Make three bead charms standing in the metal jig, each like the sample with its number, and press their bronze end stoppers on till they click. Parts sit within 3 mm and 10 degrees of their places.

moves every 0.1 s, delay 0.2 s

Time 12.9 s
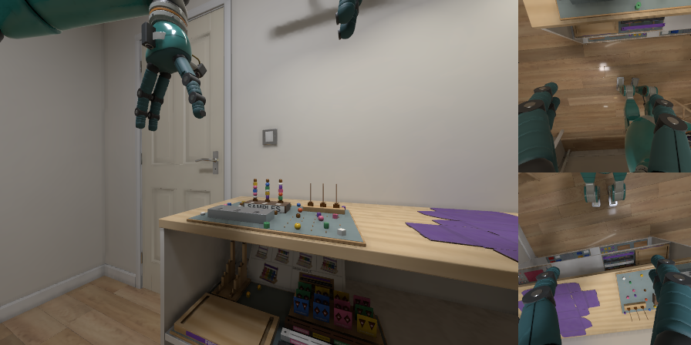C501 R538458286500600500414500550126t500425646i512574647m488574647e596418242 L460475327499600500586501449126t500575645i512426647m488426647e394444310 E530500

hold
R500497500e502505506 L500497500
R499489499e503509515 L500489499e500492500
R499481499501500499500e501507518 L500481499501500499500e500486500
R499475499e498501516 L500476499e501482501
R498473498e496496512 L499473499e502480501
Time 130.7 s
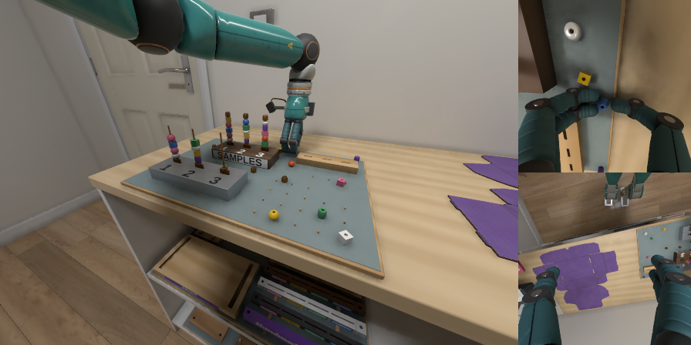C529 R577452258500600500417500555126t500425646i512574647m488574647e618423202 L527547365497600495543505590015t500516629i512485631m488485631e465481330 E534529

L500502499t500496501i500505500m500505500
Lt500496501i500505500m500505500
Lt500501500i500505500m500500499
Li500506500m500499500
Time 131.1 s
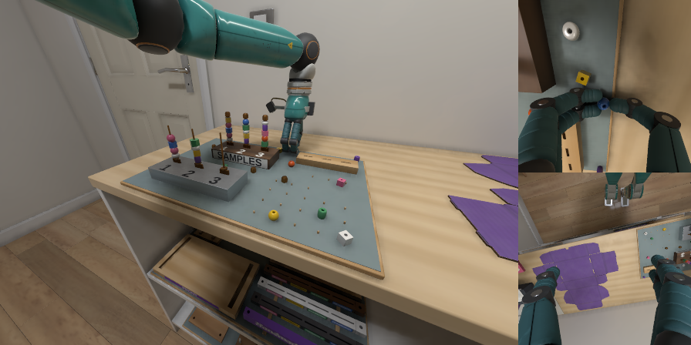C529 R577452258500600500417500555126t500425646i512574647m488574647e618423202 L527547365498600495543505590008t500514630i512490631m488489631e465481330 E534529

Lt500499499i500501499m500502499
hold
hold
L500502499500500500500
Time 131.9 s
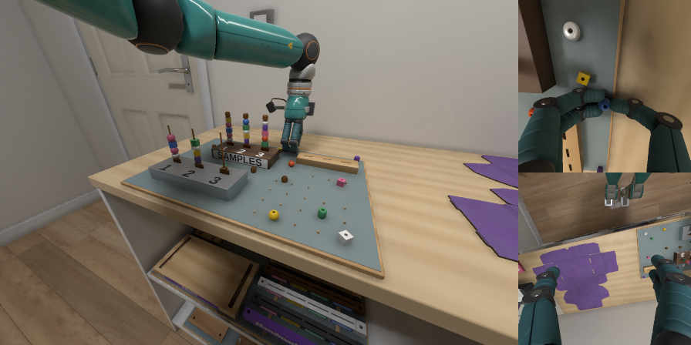C529 R577452258500600500417500555126t500425646i512574647m488574647e618423202 L527547365498600496543505590007t500515629i512492630m488490631e465481330 E534529

L500491499
L500479499
L500467500
L500456500499501500500
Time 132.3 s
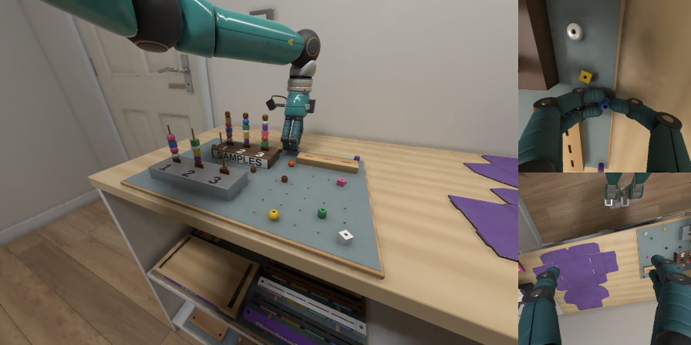C529 R577452258500600500417500555126t500425646i512574647m488574647e618423202 L527543365498600496543505590007t500515629i512492630m488490631e464479331 E534529

L499450499500503500500
L494453495500507500500
L486460491500511500500
L477472484500512500500
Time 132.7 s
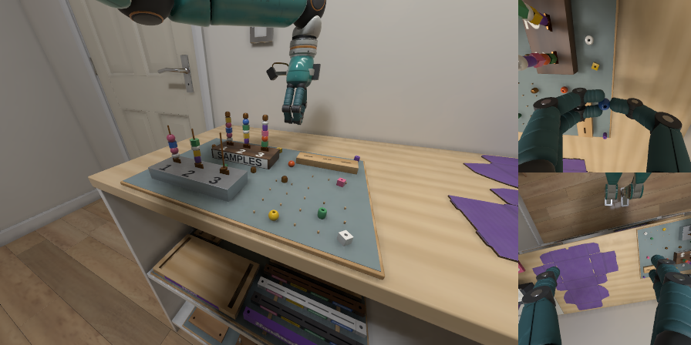C529 R577452258500600500417500555126t500425646i512574647m488574647e618423202 L526522364498600496548505588007t500515629i512492630m488490631e462469332 E534529

L468483478500512500500
L461493473499514500500
L457498471499515500500t500498499i500500501m500502499
L456500469499515501500e450491493
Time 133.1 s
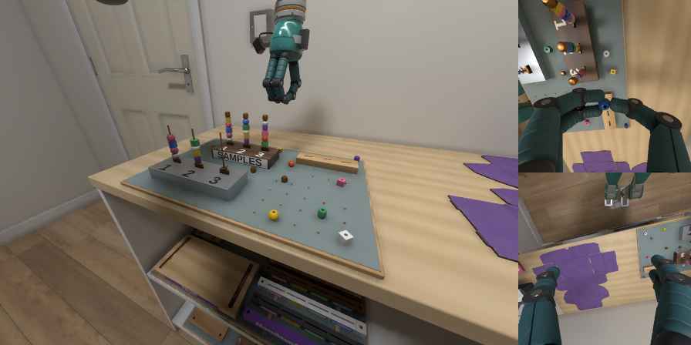C529 R577452258500600500417500555126t500425646i512574647m488574647e618423202 L513514354497600497564504577007t500515629i512492630m488490631e445465333 E534529

L456500469499515501500
L456500469499515500500
L456500469500515500500
L456501469500515500500
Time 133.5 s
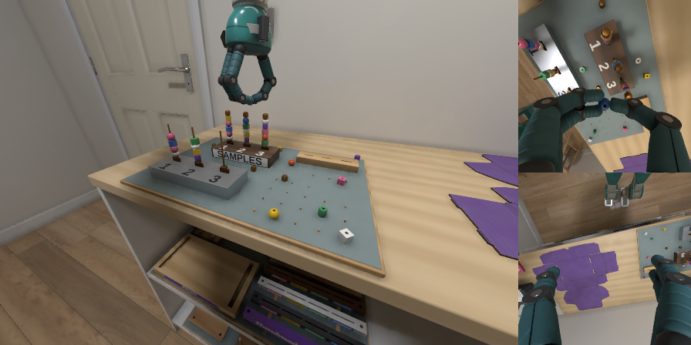C529 R577451258500600500417500555126t500425646i512574647m488574647e618423203 L494513340496600497580505560007t500514629i512491631m488490631e423460328 E534529

L458501470499515500500
L466503476499512500500
L477504484499508500500
L489503492499504501500
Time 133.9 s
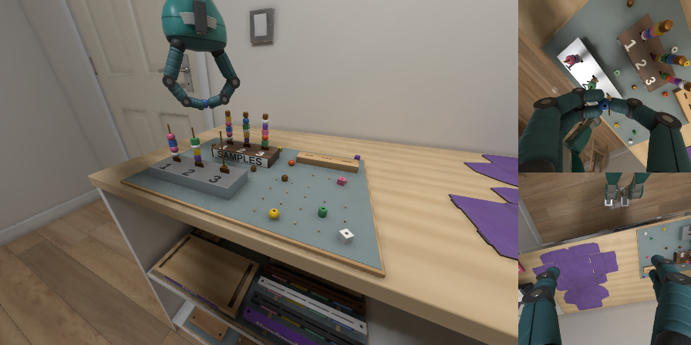C529 R577451258500600500417500555126t500425646i512574647m488574647e618423203 L476514328496600498591505542007t500514629i512491631m488490631e405453317 E534529

L497501498
hold
hold
L500503501505500497500
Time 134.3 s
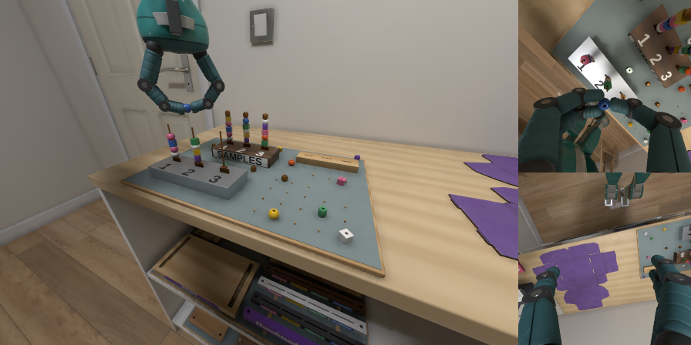C529 R577451258500600500417500555126t500425646i512574647m488574647e618423203 L473515325495600498592506538007t500514629i512491631m488490631e403451315 E534529

L501506502510500495500i500501498
L501506502512500495500
L501507502511500495500
L500508502507500497500
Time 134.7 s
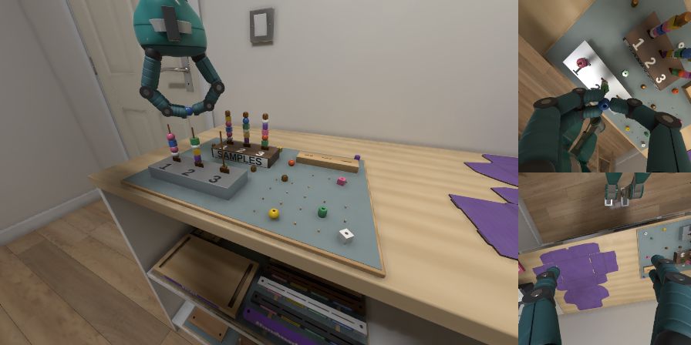C529 R577451258500600500417500555126t500425646i512574647m488574647e618423203 L473517326500600510592496538006t500514629i512492630m488490631e400449313 E534529

L500509500
L500507500
L500504500
L500502500
